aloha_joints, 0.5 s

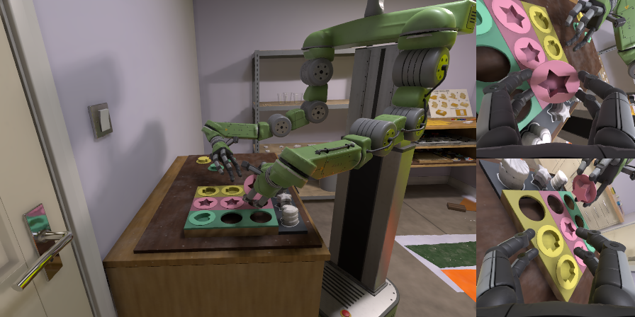R joints 26 -1 59 38 111 -137 -1, 535 -191 102, 14 85 -51, 71 28 65, 63, tips 18 -39 147, 18 40 147, -18 39 147, -18 -39 147. L joints 1 16 57 21 104 -132 95, 555 5 126, -20 -81 -56, -69 -28 66, 70, tips 18 42 147, 18 -44 147, -18 -44 147, -18 42 147. Torso joints 718. Base. Camera 965 554 456, -50 -80 -33, -84 54 -3
[0.019, 0.277, 0.989, 0.362, 1.817, -2.299, 1.658, 0.55, 0.018, 0.042, 0.147, 0.018, -0.044, 0.147, -0.018, -0.044, 0.147, -0.018, 0.042, 0.147, 0.459, -0.021, 1.037, 0.656, 1.944, -2.398, -0.017, 0.50, 0.018, -0.039, 0.147, 0.018, 0.040, 0.147, -0.018, 0.039, 0.147, -0.018, -0.039, 0.147, 0.718, 0.000, 0.000, 0.000]

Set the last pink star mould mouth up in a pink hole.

[-0.186, 0.253, 1.086, 0.439, 1.426, -2.394, 1.757, 0.44, 0.018, 0.038, 0.147, 0.018, -0.041, 0.147, -0.018, -0.040, 0.147, -0.018, 0.039, 0.147, 0.576, -0.084, 1.100, 0.805, 1.625, -2.528, -0.077, 0.51, 0.018, -0.040, 0.147, 0.018, 0.040, 0.147, -0.018, 0.039, 0.147, -0.018, -0.039, 0.147, 0.718, 0.000, 0.000, 0.000]
